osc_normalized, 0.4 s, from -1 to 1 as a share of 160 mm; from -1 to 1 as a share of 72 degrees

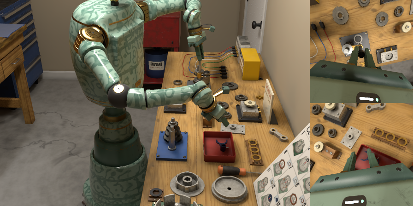R 621 -200 107, 33 51 -80, 82 -56 -1, 34. L 399 215 195, 25 -3 -97, -13 -99 0, 18. Base. Camera 891 -1460 893, -36 80 -48, 92 40 -2

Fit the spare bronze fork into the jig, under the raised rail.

[-0.381, 0.463, 0.063, 0.001, 0.001, 0.046, 0.39, 0.000, 0.000, 0.000, 0.000, 0.000, 0.000, 1.00, 0.000, 0.000, 0.000]
